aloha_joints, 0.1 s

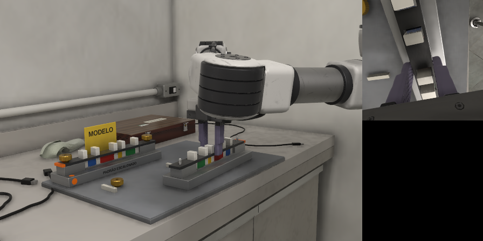R joints -77 91 82 126 -95 -95 30, 615 95 68, 1 0 -100, -98 -18 -1, 30. Torso joints 662. Camera -52 834 317, 71 -68 -18, -69 -72 -2
[-1.351, 1.594, 1.438, 2.206, -1.662, -1.656, 0.531, 0.27, 0.662]

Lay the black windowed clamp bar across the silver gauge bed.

[-1.345, 1.597, 1.443, 2.205, -1.659, -1.659, 0.527, 0.38, 0.662]
